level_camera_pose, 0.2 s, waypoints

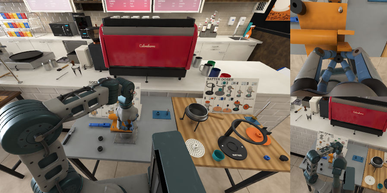R -91 526 382, 0 100 -1, 69 0 -73, 25, tips 0 -22 157, 22 0 157, 0 22 157, -22 0 157. Base. Head -98 39. Camera 723, 0 64 77, 100 0 0
R477632345500600499569500427025t500500500i500500500m500500500r500500500 B500500500 E500500

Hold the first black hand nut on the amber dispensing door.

R477632345500600499568500426008t500526483i461500472m500461471r540500471
